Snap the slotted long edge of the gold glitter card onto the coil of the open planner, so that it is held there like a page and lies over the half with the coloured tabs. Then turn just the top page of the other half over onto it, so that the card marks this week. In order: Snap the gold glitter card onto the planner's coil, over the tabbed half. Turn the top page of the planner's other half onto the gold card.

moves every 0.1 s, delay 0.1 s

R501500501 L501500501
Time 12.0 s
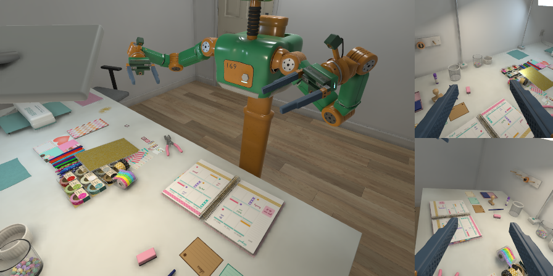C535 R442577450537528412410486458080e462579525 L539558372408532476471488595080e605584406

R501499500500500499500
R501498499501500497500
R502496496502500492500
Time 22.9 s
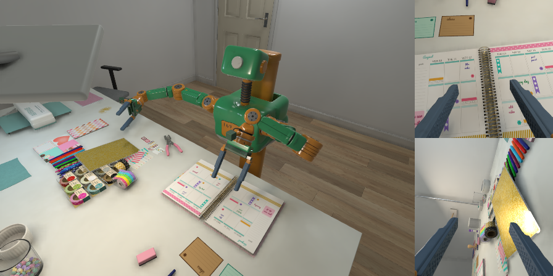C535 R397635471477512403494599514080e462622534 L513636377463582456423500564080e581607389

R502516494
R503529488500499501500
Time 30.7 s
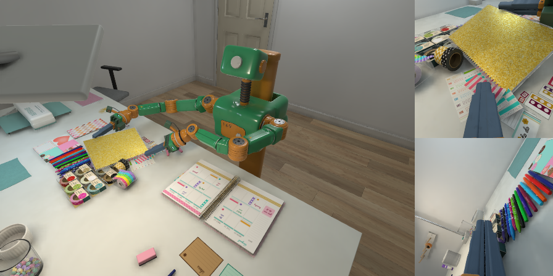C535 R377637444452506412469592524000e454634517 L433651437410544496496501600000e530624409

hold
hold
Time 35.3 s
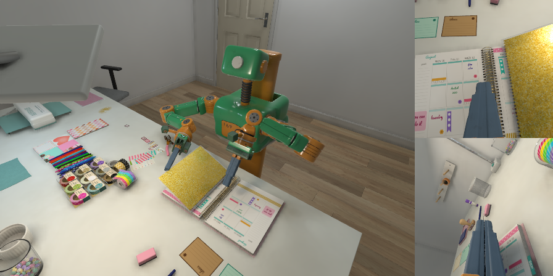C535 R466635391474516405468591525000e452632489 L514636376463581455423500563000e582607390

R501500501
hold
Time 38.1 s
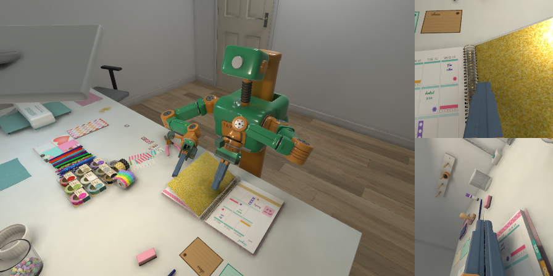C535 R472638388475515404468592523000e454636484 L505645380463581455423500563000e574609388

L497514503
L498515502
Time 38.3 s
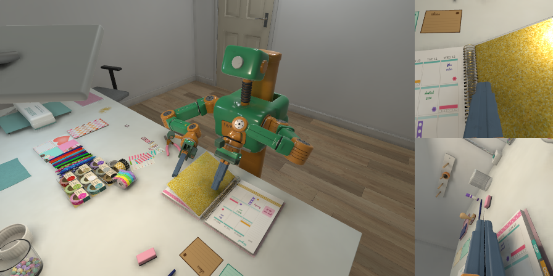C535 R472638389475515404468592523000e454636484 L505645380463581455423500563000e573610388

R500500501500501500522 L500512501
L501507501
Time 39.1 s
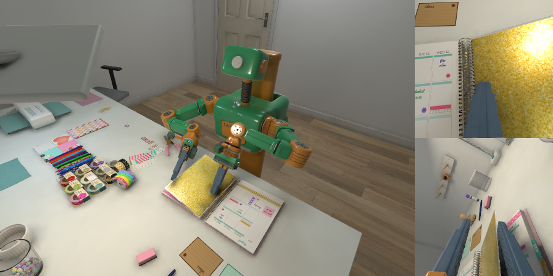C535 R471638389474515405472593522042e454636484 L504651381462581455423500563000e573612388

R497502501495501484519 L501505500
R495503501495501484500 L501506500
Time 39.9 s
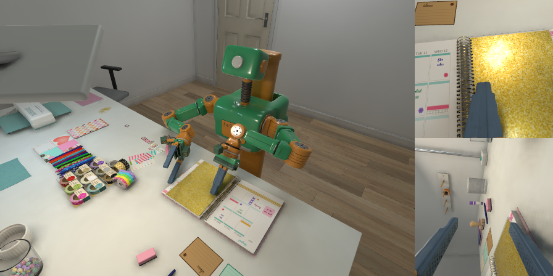C535 R464639391477514404503599513080e453640492 L504652381462580454423500564000e573613387

R477473515 L502512499
R485480510
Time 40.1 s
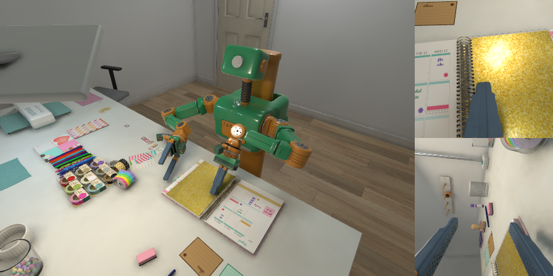C535 R460636394477514404503599514080e452637496 L504652381462580454423500564000e574613387

hold
hold
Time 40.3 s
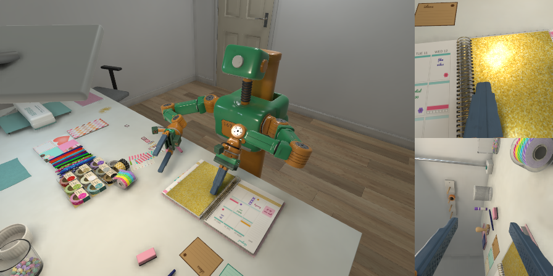C535 R456631397477514404503599514080e451633500 L504652381461579453423500564000e574613387

hold
hold
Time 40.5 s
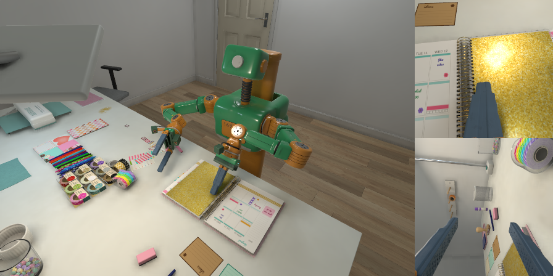C535 R456630397477514404503599514080e451633500 L504652381461579453423500564000e574613387

hold
R501501497
R501502495
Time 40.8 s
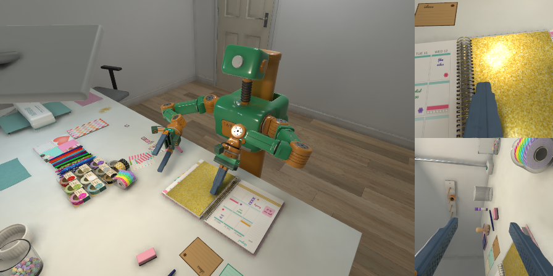C535 R456630396477514404503599514080e451633500 L504652381461579453423500564000e574613387

hold
hold
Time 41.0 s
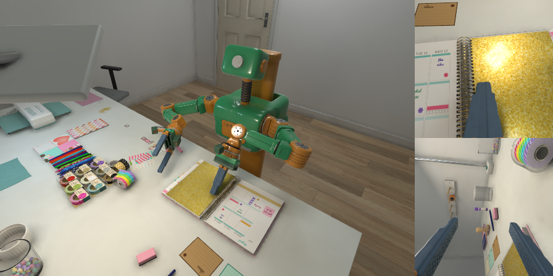C535 R456631396477514404503599514080e451633499 L504652381461579453423500564000e574613387

hold
L501514499
R500501498 L501516499
hold
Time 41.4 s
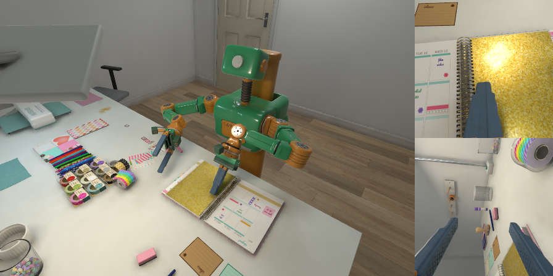C535 R456631396477514404503599514080e451633499 L504652381461579453423500564000e574613387

hold
R484493507502500499500 L502509499502500497500e498497501
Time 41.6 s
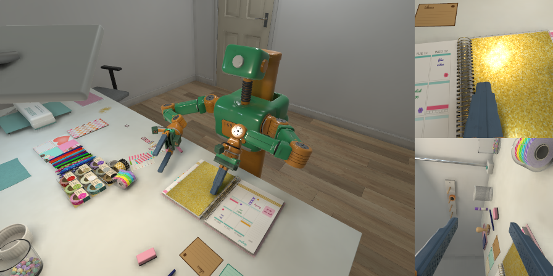C535 R456631396477514404503599513080e451633499 L504652381461579453423500564000e574614387

R469484517504500499500 L501504500502499498500
R463480523504500499500 L499503502
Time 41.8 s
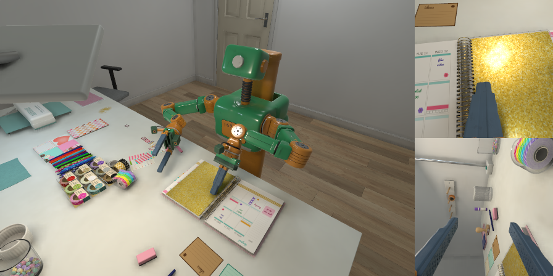C535 R453630397477515404503599515080e451632501 L504652381461579453423500564000e574613388

R463481525504500499500 L497501503501500499500
R462482526504501499500 L497491504
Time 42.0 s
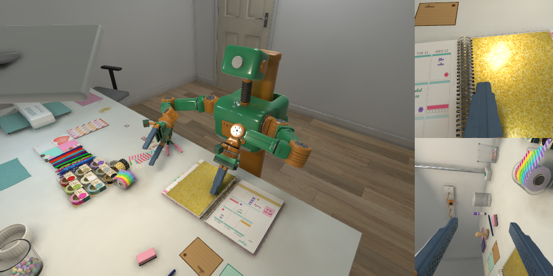C535 R445626402477519405504598519080e451626508 L504652381462580453422500563000e573612388

R463483525503501499500 L500481501501500500519
R478489516 L513482488499495504500
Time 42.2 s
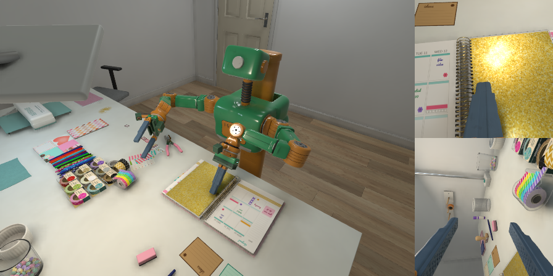C535 R437622407477522405505597522080e452623513 L503651382462580453422500563000e572611388

R494495506 L527491474497490507530
R502499500 L533496466496487508500
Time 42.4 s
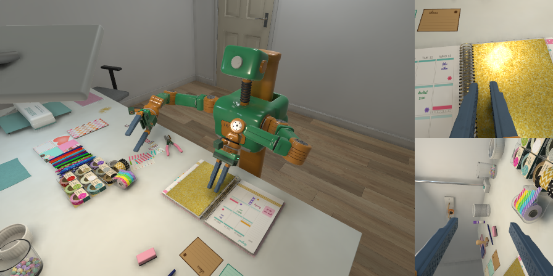C535 R431620411477524406506597523080e452621516 L505647380462579452421499561019e574610388

L533496465495486508519
L532496466495486508500
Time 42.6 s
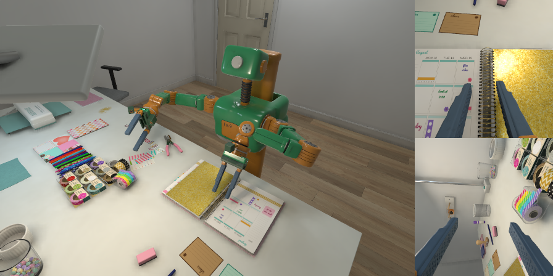C535 R431619411477524406505597523080e452621516 L512646372462575447416495553038e582612388

L533496467496486508517
L533497467496487508500
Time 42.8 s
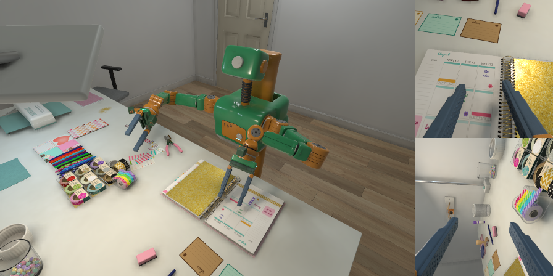C535 R431619411477524406505597523080e452621516 L518645365463571440411491545057e590615389

L533499466496488507507
L533503467496491505500
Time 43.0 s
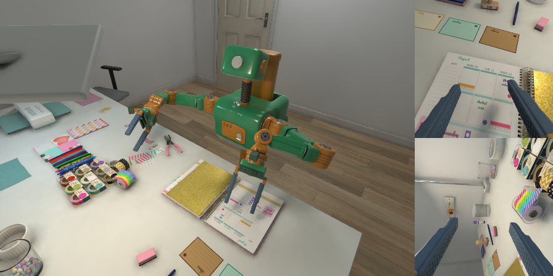C535 R431619411477524406505597523080e452621516 L525644358464567436408486537073e597617392

L531506470497494503500
L520504482498496501500
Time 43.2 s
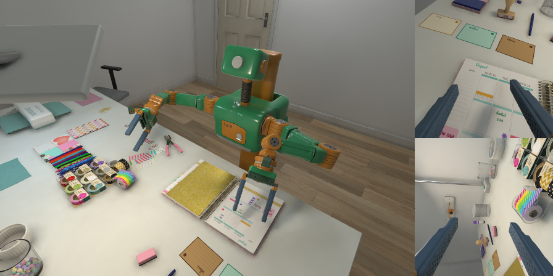C535 R431619411477524406505597523080e452621516 L532645351465564432407483531080e603619395

L507501494499498500500
hold
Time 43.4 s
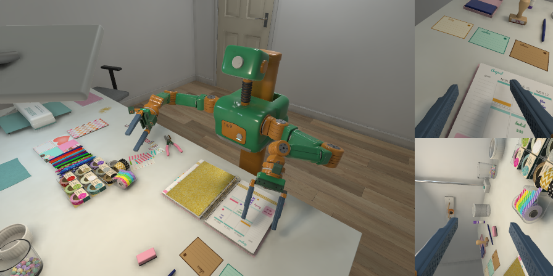C535 R431619411477524406505597523080e452621516 L537646346466563430406482529080e606620397

hold
hold
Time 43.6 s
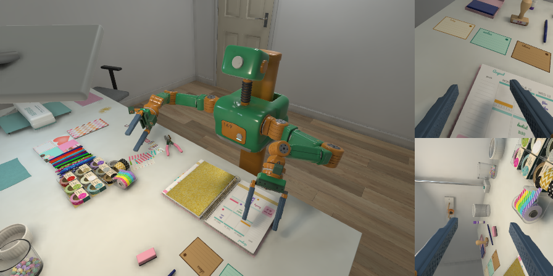C535 R431619411477524406505597523080e452621516 L537646346467563430406482528080e606620397

hold
R501499502
R501499503
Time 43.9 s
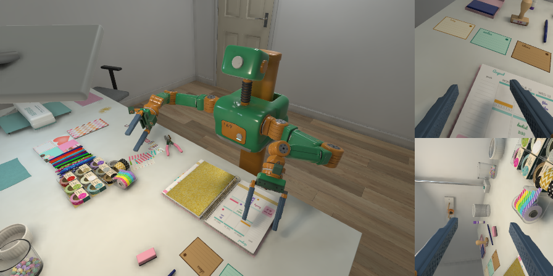C535 R431619411477524406505597523080e452621516 L537646346467563430406482528080e606620397

R501499503
hold
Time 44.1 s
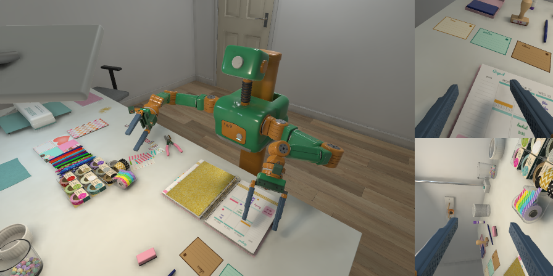C535 R431619411477524406505597523080e452621516 L537646346467563430406482528080e606620397

hold
L500510501
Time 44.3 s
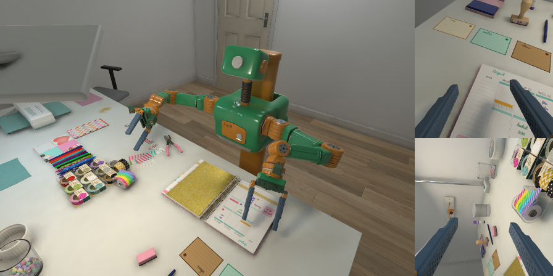C535 R431619412477524406505597523080e453621516 L537646346467563430406482528080e606620397

L499519502
L499517503
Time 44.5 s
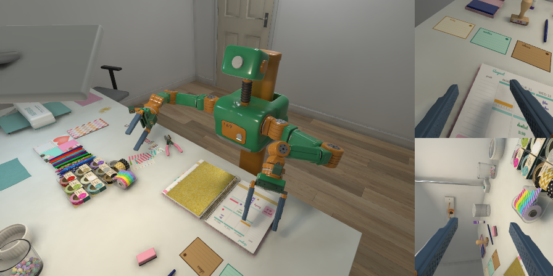C535 R431619412477524406505597523080e453621516 L537646346467563430406482528080e606621397

L497510503
L496504504
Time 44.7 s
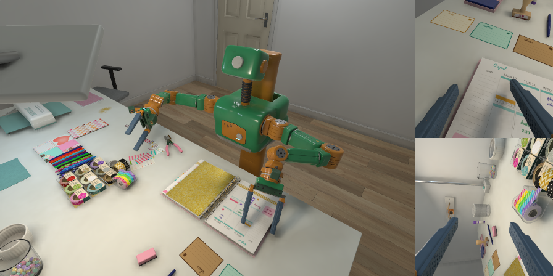C535 R431619412477524406505597523080e453621516 L536651346467563430406482528080e606622397

L496500504
L498497503
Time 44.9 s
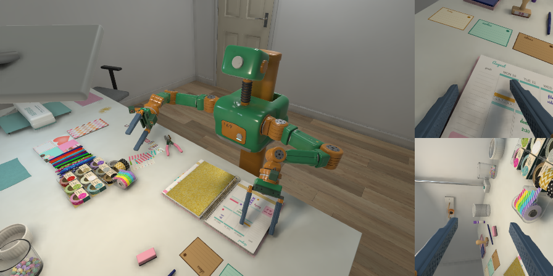C535 R431619412477524406505597523080e453621516 L535653347467563430406482528080e606622396

L498494503501501501500
L498489503505501506500
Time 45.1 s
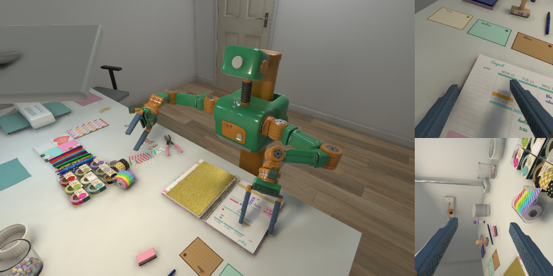C535 R431619412477524406505597523080e453621516 L535652347467563430406482528080e605622396

L498484503509500512500
L498481502511500515500
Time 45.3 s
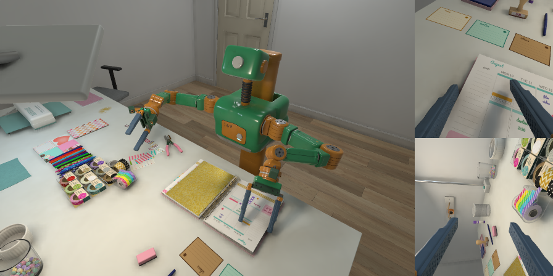C535 R431619412477524406505597523080e453621516 L534650348464564432407478528080e606621397

L498479503511500515500
L498477503511500515500
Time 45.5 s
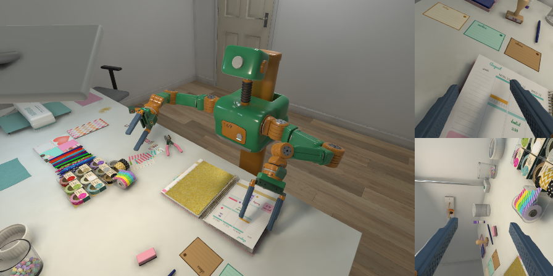C535 R431619412477524406505597523080e453621516 L534646348457566438410466526080e608621398

L496475504510500515500
L495473505511500515500
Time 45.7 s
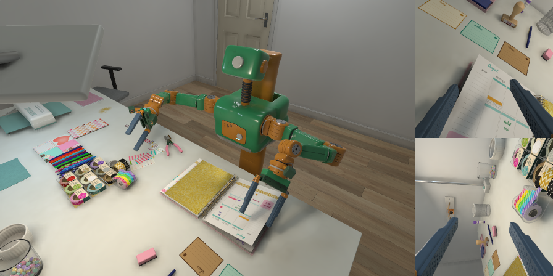C535 R431619412477524406505597523080e453621516 L534641348450566443414454522080e609620399

L493471507510500514500
L488469510506500509500
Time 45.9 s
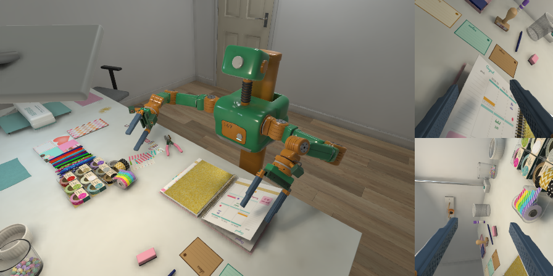C535 R431619412477524406505597523080e453621516 L533637349445565447418446519080e609620399

L483470514501500502500e484488490
L477472519497500497500e477481488
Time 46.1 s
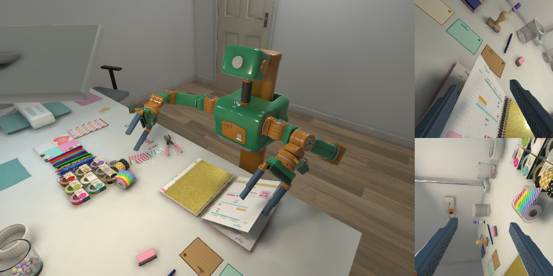C535 R431619412477524406505597523080e453621516 L531630350439563452424437514080e607619398

L475476521495500494500
L483486514496500495500
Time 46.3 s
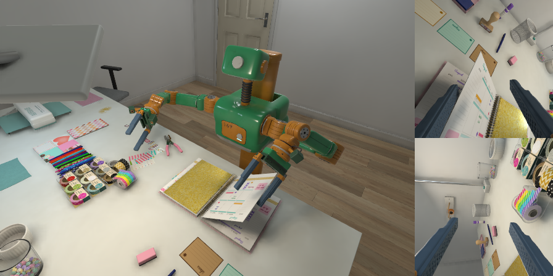C535 R431619412477524406505597523080e453621516 L526623354440563451423438515080e602615395

L494495505
hold
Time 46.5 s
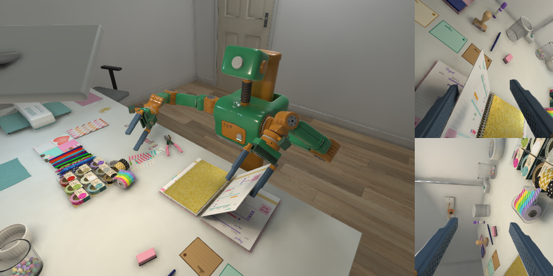C535 R431619412477524406505597523080e453621516 L522619358443564449420442517080e598611393

L502500500
hold
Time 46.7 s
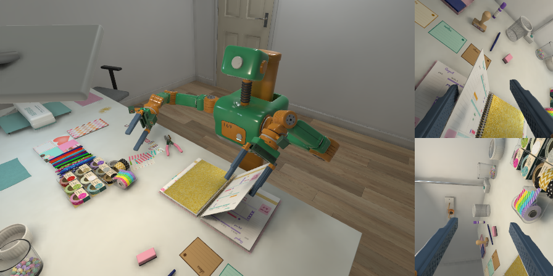C535 R431619412477524406505597523080e453621516 L522619358443564449420442517080e597611393

hold
L486489515495503495493
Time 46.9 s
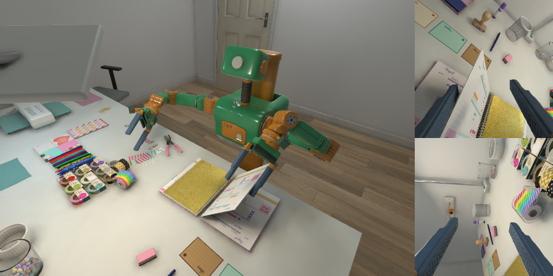C535 R431619412477524406505597523080e452621516 L522619358443564449420442517080e598611393

L472480528491507489483
L469481532490508486500
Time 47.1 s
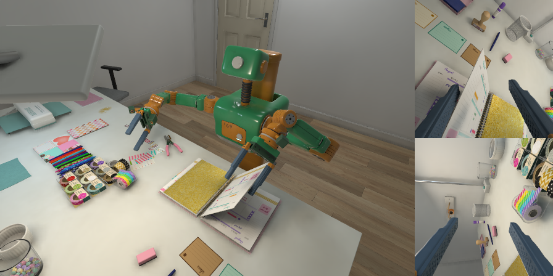C535 R431619412477524406505597523080e453621516 L520617360444564448419445520073e595609393

L474489529490508486494
L479496524491509487500
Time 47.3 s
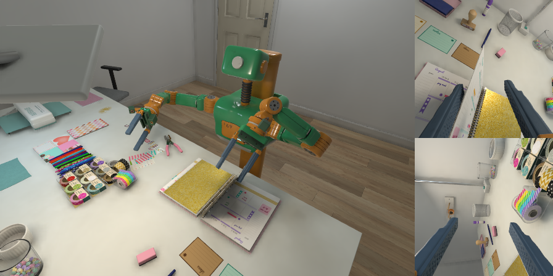C535 R431619412477524406505597523080e453621516 L513613367448566446415456529063e586603392

L482501521492510487500
L483504519492510487500
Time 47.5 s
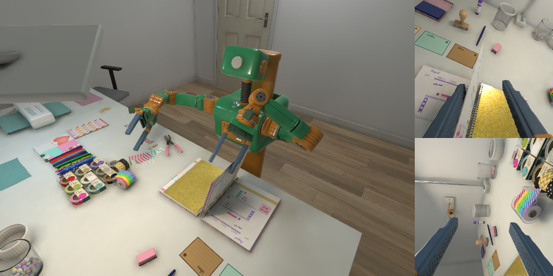C535 R431619412477524406505597523080e452621516 L508612372452567444413468537057e579599393

L484506518492509486500
L483508517493510486500
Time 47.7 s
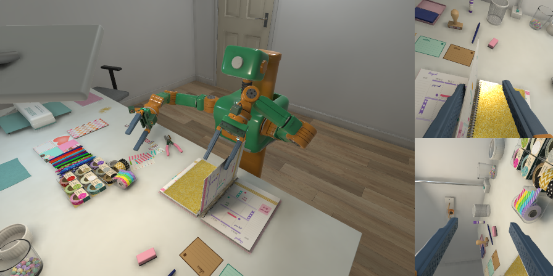C535 R431619412477524406505597523080e453621516 L504613376455569443413479544057e574596394

L482510517493510486510
L481512516493510487500
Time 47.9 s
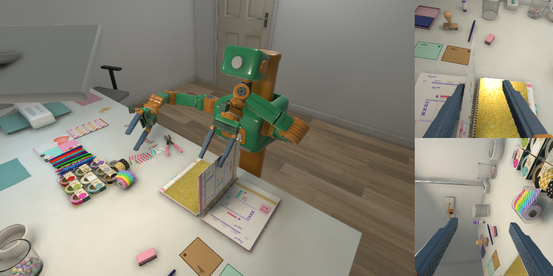C535 R431619412477524406505597523080e453621516 L500614380459570442414492551057e568594396

L479514516494510487515
L476517517494510486500
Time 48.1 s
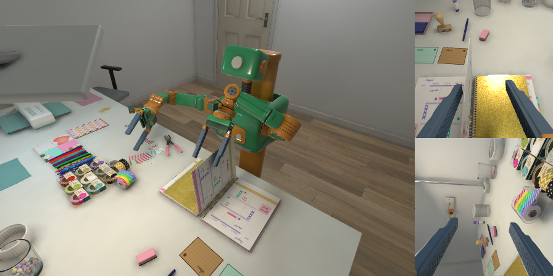C535 R431619412477524406505597523080e453621516 L496617383462571441418504557067e562593398

L474520517494510486500
L471526516494510486500
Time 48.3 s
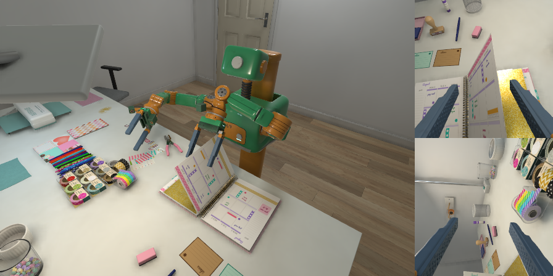C535 R431619412476524406505597523080e453621516 L490621387466572440423516562080e555592401

L469531516493510487500
L475531515495509491500
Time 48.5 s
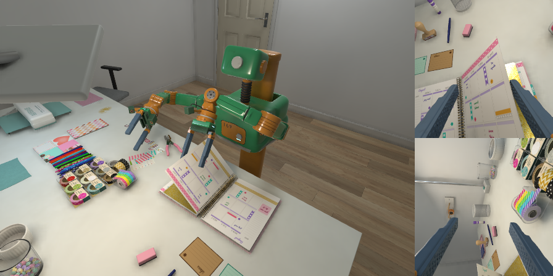C535 R431619412476524406505597523080e453621516 L484626390470573439430527566080e547593404

L485530514497507495500
L492529512
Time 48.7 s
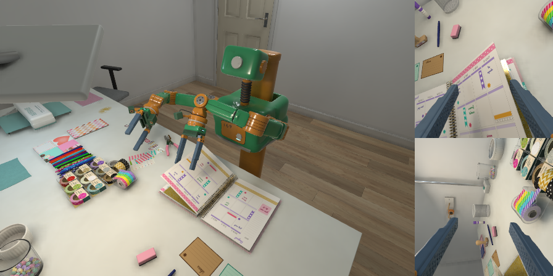C535 R431619412476524406505597523080e453621516 L478633394472572437437536569080e541596408

L496527510
L498521509
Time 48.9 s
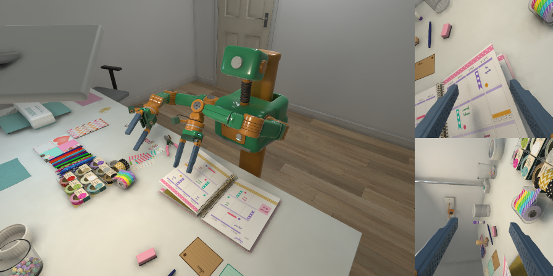C535 R431619412477524406505597523080e453621516 L476639396471572437440538570080e538599409

L498514509501500500500
L495505509
